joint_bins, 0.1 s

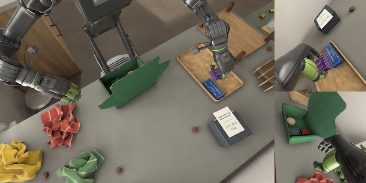R joints -21 58 34 122 91 -78 -32, 339 -353 174, 5 7 -100, 68 73 8, 41, tips 15 19 124, 21 75 125, 4 75 125, -13 76 122, -27 78 109. L joints 41 35 -37 90 26 -75 22, 590 270 87, 2 19 -98, -100 9 -1, 29, tips 15 -17 124, 15 -76 126, 6 -45 63, -10 -41 57, -22 -41 52. Torso joints 410. Base. Camera 713 -220 741, -36 16 -92, 53 84 -6

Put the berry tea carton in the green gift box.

128 128 128 128 128 128 128 110 128 128 128 128 128 128 128 128 128 128 128 128 128 128 128 121 134 128 148 134 126 124 37 128 128 128 128 128 128 128 128 128 128 128 128 128 128 128 128 128 128 128
